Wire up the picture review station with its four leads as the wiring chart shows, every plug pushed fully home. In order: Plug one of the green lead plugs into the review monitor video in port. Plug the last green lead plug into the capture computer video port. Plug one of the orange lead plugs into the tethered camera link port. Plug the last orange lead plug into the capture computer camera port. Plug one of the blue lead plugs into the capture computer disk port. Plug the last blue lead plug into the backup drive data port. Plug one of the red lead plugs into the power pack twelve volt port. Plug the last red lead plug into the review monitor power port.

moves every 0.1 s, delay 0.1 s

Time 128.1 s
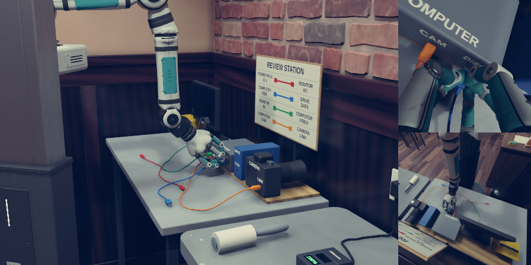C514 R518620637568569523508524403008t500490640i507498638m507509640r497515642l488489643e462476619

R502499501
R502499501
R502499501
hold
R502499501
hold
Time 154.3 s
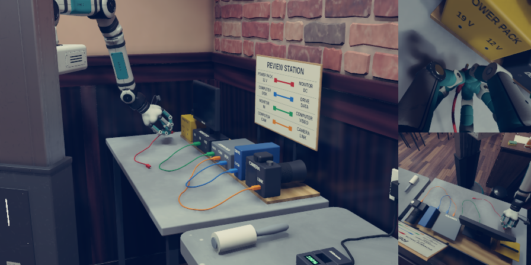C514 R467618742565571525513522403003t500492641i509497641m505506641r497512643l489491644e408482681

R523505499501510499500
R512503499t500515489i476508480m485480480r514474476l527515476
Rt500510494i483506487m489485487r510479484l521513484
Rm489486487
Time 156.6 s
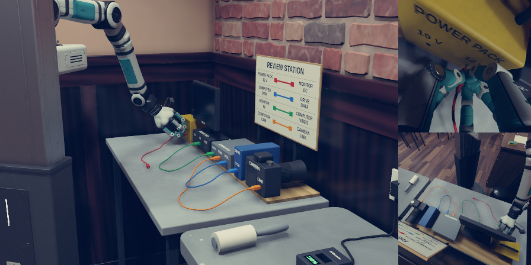C514 R479620743569570519504523403004t500491642i509497642m505506641r496512644l488491644e413491679

Rt500516487i475509478m484479478r515472473l529516474
Rt500517486i474509476m484478476r516471471l530516472
Rr516471472
Rt500517487
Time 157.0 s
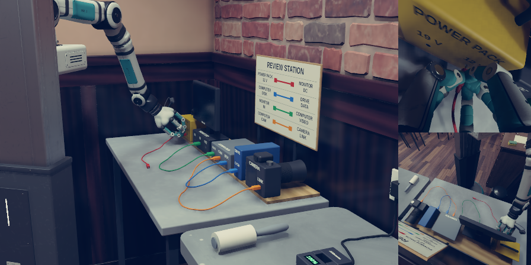C514 R479620743569570519503523403003t500491641i509497641m505506641r497512644l489491644e413492679

R502499499502500496500i474509477
R501500498504500490500
R501500499504500489500
R503498500503500493500
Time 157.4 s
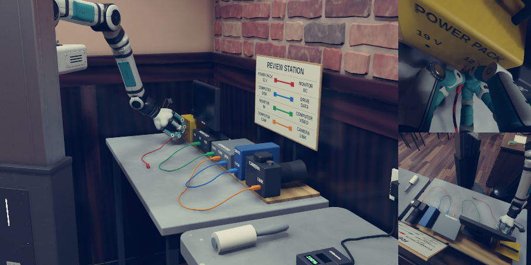C514 R480620742576562521506526404003t500492641i509497641m505506641r497512644l489491644e411495679

R505497501
R507497501
R508498502
R509498502
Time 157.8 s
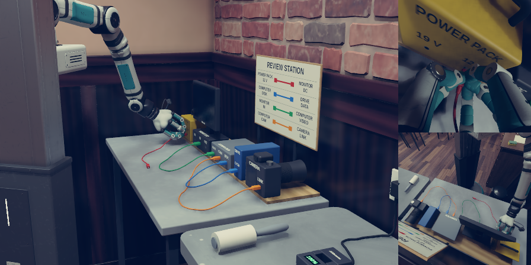C514 R481620743577560522507527404003t500492641i509497641m505506641r497512643l489491644e411496679

R508498502
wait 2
R505499500t500514490i478507482m487482482r513476479l525513479
R504499500t500505496i491503494m494493494r505490493l510506493
Rt500499500i499500500m500500501r500500501l500500501
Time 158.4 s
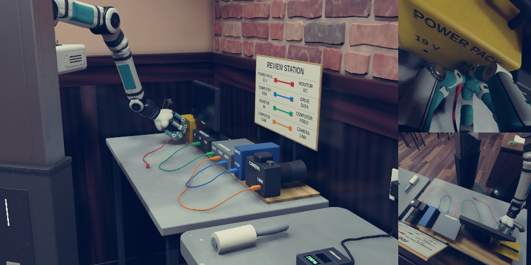C514 R481620743577560522507527404003t500492641i509497641m505506641r497512644l489491644e412496679

R503499500i500500499m500501500r500501500l499500500
R501500498i500500499m501501499
R499500498t500500499i500500499m501500499r500499498l500500499
R498499498t500499499i501500499m501501499r499500498l499500499
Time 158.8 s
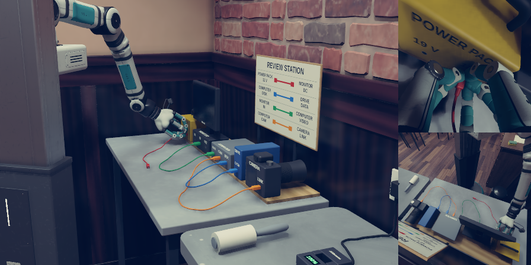C514 R482620743577560522507527404008t500489642i511496642m506507641r495515645l486490645e412496679

R497499497t500493501i507498501m505507502r495505500l493500500
R496498497t500487503i512497503m508512504r491507501l487500501
R495497497t500487504i512497504m509512505r491507503l485500502
R494495497t500491503i509497503m506509503r493505502l492501502
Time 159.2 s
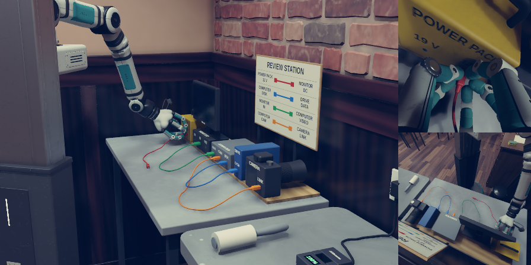C514 R480620743577560522507527404026t500479644i519493644m511516644r489520645l478490645e411495679

R492494497t500495502i505498502m504505502l498501501
R489492495t500497501i503499501m502503501
R487490494
R492492496
